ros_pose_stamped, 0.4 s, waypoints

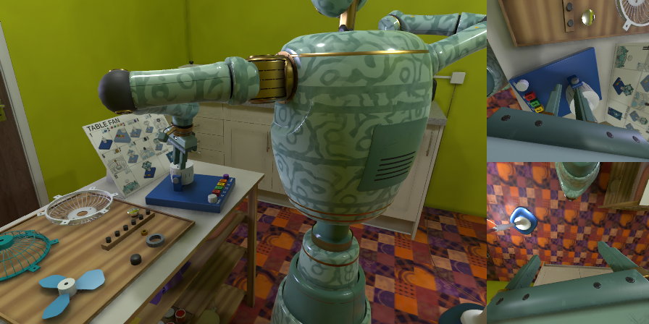R 234 -399 402, 0 0 -100, 57 82 1, 110. L 369 369 168, 23 7 -97, 92 31 24, 25. Base. Camera -585 618 573, 82 -42 -38, -46 -89 0
right_pose: {position: {x: 0.2340, y: -0.3993, z: 0.4017}, orientation: {x: 0.297, y: 0.955, z: 0.003, w: 0.002}}
right_gripper: {position: 0.1100}
left_pose: {position: {x: 0.3690, y: 0.3695, z: 0.1679}, orientation: {x: 0.580, y: 0.806, z: 0.095, w: 0.072}}
left_gripper: {position: 0.0251}
base: {forward: 0.0000, left: 0.0000, turn_left: 0.000}

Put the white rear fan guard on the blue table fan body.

right_pose: {position: {x: 0.2339, y: -0.3998, z: 0.4012}, orientation: {x: 0.293, y: 0.956, z: 0.007, w: -0.001}}
left_pose: {position: {x: 0.3971, y: 0.4675, z: 0.1479}, orientation: {x: 0.365, y: 0.914, z: 0.162, w: 0.065}}
base: {forward: 0.0000, left: 0.0000, turn_left: -0.001}
